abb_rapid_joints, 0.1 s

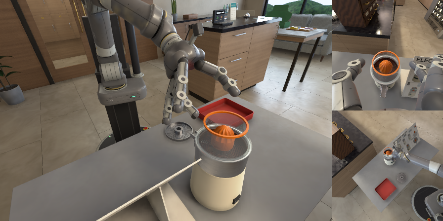R joints 2 17 28 92 -35 19 110, 777 262 324, 79 29 -54, 34 -94 0, 123, tips 0 -74 176, 30 121 161, 0 72 179, -30 124 157. Torso joints 571. Camera 1097 63 536, -81 20 -55, 27 96 -6
MoveAbsJ [2.1,17.5,27.5,92.4,-34.9,18.6,110.0], vmax, fine, tool0;
g_MoveTo 123.3;
Set_thumb [0.0,-74.4,175.9];
Set_index [30.3,120.6,160.7];
Set_middle [0.0,72.3,178.5];
Set_ring [-30.3,124.4,157.0];
Set_torso [571.4];

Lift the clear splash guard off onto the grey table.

MoveAbsJ [2.6,17.5,28.0,92.5,-34.5,18.3,109.7], vmax, fine, tool0;
g_MoveTo 123.6;
Set_thumb [0.0,-74.6,175.9];
Set_index [30.3,123.6,157.7];
Set_middle [0.0,72.5,178.5];
Set_ring [-30.3,124.4,156.9];
